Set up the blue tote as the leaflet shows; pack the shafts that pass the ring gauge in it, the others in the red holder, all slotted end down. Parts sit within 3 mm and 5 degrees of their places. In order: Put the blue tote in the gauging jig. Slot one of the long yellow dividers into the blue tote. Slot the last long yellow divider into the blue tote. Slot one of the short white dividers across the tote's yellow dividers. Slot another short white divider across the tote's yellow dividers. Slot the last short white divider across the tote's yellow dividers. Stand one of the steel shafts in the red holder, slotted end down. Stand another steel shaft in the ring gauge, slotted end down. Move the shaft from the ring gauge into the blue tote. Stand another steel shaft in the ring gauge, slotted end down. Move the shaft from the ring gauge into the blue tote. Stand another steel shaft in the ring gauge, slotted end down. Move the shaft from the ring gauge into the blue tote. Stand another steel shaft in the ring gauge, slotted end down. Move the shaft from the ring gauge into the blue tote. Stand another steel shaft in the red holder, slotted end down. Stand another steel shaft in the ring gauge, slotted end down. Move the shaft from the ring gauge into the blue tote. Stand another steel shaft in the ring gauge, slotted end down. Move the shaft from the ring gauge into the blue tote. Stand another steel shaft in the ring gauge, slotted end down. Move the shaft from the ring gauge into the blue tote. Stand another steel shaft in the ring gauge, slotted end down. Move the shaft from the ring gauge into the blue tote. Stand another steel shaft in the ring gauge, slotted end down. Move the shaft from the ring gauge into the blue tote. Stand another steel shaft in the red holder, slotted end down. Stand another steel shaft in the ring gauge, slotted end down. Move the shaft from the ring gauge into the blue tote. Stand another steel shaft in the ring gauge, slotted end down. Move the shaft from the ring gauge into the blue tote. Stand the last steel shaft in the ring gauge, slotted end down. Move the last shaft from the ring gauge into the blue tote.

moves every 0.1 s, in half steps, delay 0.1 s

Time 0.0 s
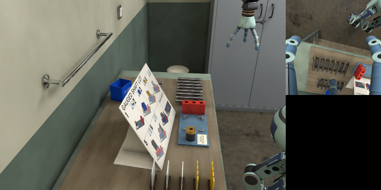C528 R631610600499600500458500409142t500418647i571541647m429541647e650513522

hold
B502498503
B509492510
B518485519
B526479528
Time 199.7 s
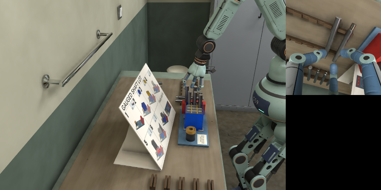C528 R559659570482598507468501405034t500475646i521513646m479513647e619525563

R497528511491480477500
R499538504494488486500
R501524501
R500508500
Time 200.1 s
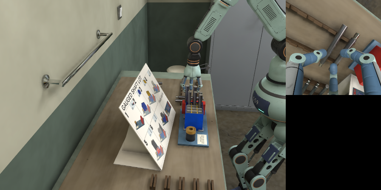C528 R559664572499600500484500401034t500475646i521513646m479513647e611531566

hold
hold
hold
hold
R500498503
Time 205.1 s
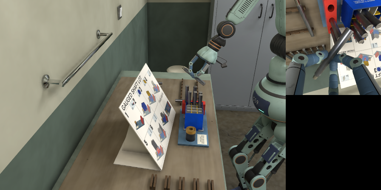C528 R557628545444582490440452436007t500479646i503505645m493505643e648512560

R486460412453538524500
R484470411452536520500
R484482414449536514500
R484492419448536513500
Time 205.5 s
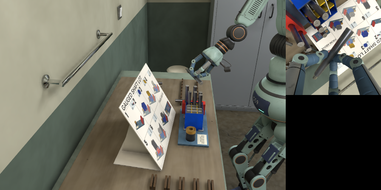C528 R554620526428567483437426476007t500479646i503505645m493505643e651511559

R486502426448538513500
R487508431448538510500
R489512438449536509500
R490516445449538511500
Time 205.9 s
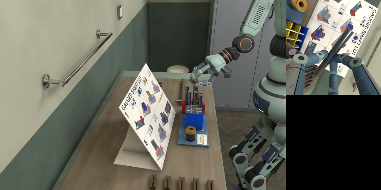C528 R550621511418554482443422524007t500479646i503505645m493504643e643514552

R493518453451538513500
R494520458449536514500
R497520460448536516500
R497522463449536517500
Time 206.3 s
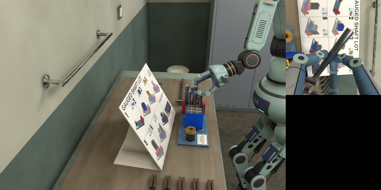C528 R548624501409540489463435566007t500479646i503505645m492504643e633521539

R497524466451534521500
R499526467449532526500
R501528470451528527500
R501532473451526530500
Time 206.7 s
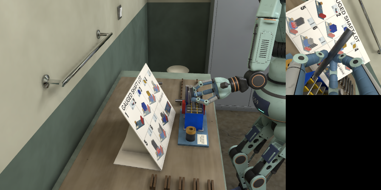C528 R548629494403523501492462592007t500479646i503505645m492504643e626532523

R500540475452526531500
R500548477458522531500
R501552484470514524500
R501550493486508514500
